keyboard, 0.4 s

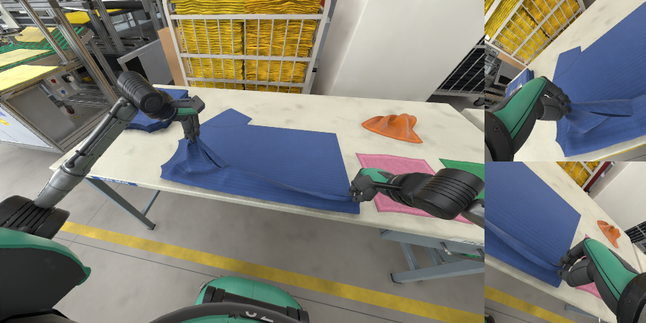R 319 427 235, 0 100 0, 20 0 98, 1, tips 16 36 124, 24 52 126, 5 52 125, -12 48 122, -28 88 110. L -164 337 401, -1 100 -1, -19 -1 -98, 0, tips 14 -42 125, 20 -55 126, 4 -52 125, -12 -47 122, -28 -88 110. Base. Head 12 41. Camera 1286, -2 75 66, 100 3 0

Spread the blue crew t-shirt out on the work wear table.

R> a4 s18 e1 x1 L> a3 s18 B 20 0 0.0
